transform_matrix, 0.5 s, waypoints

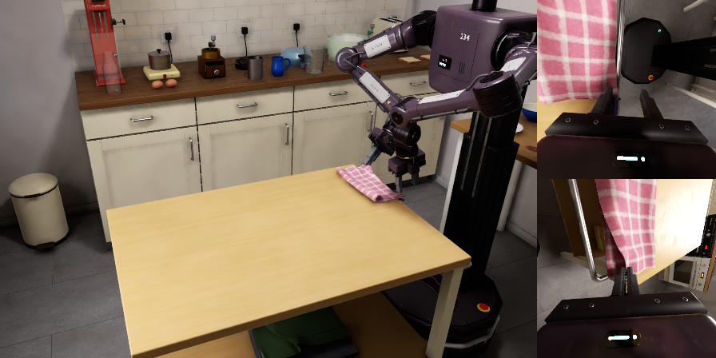R 340 -120 849, 70 11 -71, 71 0 70, 2. L 320 87 855, -24 -10 -97, -97 0 24, 49. Base. Camera 1258 1172 1597, -33 -82 -47, -93 38 0
right matrix: -0.072 0.712 0.699 0.340 0.994 -0.004 0.106 -0.120 0.078 0.703 -0.707 0.849; gripper: 0.002
left matrix: 0.028 -0.970 -0.242 0.320 -0.995 -0.003 -0.101 0.087 0.097 0.243 -0.965 0.855; gripper: 0.049
base: 0.000 0.000 0.000

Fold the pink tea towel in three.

right matrix: -0.070 0.709 0.701 0.345 0.994 -0.005 0.105 -0.119 0.078 0.705 -0.705 0.848; gripper: 0.005
left matrix: 0.027 -0.970 -0.243 0.325 -0.995 -0.003 -0.101 0.087 0.097 0.245 -0.965 0.856
base: -0.002 -0.001 0.000
